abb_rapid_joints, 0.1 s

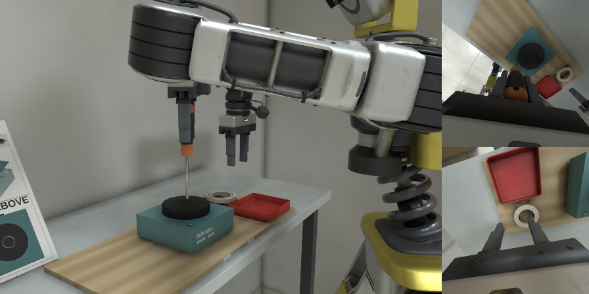R joints 105 80 -107 134 -90 87 -100, 308 -295 134, 0 0 -100, 46 89 0, 51. L joints 100 12 -81 96 101 -100 -93, 382 -14 245, 0 0 -100, 3 -100 0, 33. Torso joints 413. Base. Camera 220 721 368, 13 -97 -19, -99 -13 0
T_ROB_R: MoveAbsJ [104.7,80.3,-106.7,133.6,-89.8,86.6,-100.0], vmax, fine, tool0;
T_ROB_R: g_MoveTo 50.5;
T_ROB_L: MoveAbsJ [99.9,12.4,-81.0,96.1,101.0,-99.9,-93.1], vmax, fine, tool0;
T_ROB_L: g_MoveTo 32.9;
Set_torso [413.2];
Set_base [0.0,0.0,0.0];

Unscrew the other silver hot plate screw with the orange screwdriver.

T_ROB_R: MoveAbsJ [104.7,80.2,-106.7,133.6,-89.8,86.6,-99.9], vmax, fine, tool0;
T_ROB_L: MoveAbsJ [98.5,14.9,-80.0,99.3,100.3,-100.6,-117.9], vmax, fine, tool0;
T_ROB_L: g_MoveTo 23.0;
